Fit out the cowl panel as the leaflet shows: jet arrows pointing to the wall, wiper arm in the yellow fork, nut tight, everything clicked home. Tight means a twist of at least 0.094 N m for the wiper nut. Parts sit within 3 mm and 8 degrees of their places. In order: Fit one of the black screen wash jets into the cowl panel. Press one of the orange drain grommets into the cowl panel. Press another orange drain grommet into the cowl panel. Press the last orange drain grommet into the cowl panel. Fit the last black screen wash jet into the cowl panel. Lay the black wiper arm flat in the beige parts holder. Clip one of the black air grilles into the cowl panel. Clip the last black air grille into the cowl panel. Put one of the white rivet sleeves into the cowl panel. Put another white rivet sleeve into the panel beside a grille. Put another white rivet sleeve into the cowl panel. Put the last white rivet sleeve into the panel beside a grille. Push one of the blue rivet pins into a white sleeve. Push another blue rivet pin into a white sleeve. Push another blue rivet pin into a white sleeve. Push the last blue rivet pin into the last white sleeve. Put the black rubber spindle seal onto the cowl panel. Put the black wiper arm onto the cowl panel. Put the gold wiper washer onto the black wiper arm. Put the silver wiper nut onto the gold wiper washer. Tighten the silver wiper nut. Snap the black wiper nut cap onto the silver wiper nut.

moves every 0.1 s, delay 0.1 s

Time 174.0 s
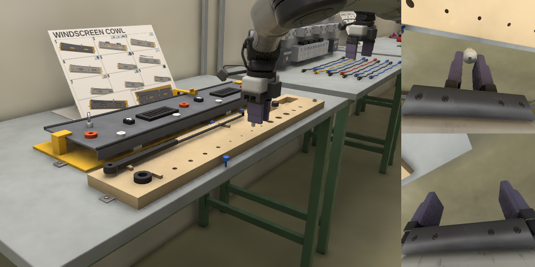C520 R648550602500600500580500560094e728517612 L537570473500600500562499578020e537495395

L506494554502500498500
L506498556502500498500
L506499557503500498500e477518551
L506499557503500499500e480513553
L506499556503500499500
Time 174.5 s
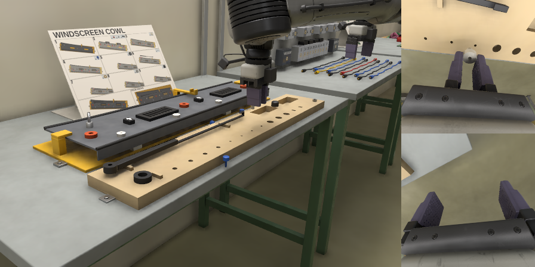C520 R648549602500600500580500560094e728517612 L540567504504600505562494578020e522506424

L507499556503500498500
L507499556503500498500
L506499556503500498500
L506499556503500498500
L507499556503500498500
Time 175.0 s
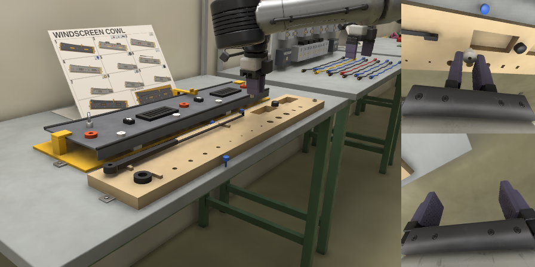C520 R648549602500600500580500560094e728517612 L543567534508599509562488578020e518512451

L507499556503500499500
L506499556503500499500e506504550
L505499556503500498500e509503551
L505499555503500498500e511503547
L506501551503500498500
